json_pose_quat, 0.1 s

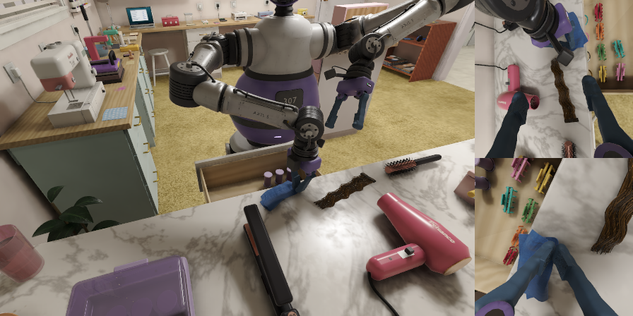R 519 -108 196, 0 1 -100, 96 29 0, 0. L 470 25 358, 48 -43 -77, -88 -24 -42, 80. Camera 971 -383 694, -78 16 -61, 23 97 -3
{"right": {"position": [0.519, -0.108, 0.196], "rotation": [0.002, -0.595, -0.804, -0.003], "gripper": 0.000}, "left": {"position": [0.470, 0.025, 0.358], "rotation": [0.004, 0.708, -0.618, 0.343], "gripper": 0.080}}

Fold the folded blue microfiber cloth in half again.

{"right": {"position": [0.514, -0.111, 0.190], "rotation": [0.002, -0.596, -0.803, -0.003]}}
